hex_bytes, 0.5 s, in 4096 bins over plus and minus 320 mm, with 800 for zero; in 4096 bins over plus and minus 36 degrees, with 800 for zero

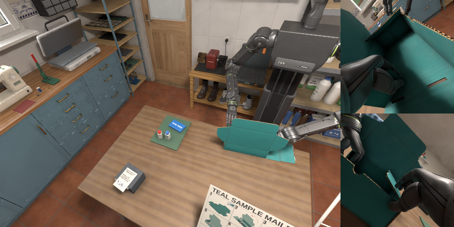R 321 901 747, -17 78 -60, -20 -63 -75, 37, tips 9 18 105, 16 67 107, 3 68 105, -11 78 102, -23 78 90. L 462 968 602, -6 100 3, 99 6 -14, 0, tips 14 -36 102, 17 -47 105, 3 -43 102, -10 -38 101, -23 -43 91. Base. Camera 1832, -6 71 70, 100 9 0

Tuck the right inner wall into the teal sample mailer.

8077EF853B948EF5DD57E80479F7FB8058377F08007E87F88007C98008027C780C7FD802801800800800FFF800800800800800800800800800800800800800800800800800800
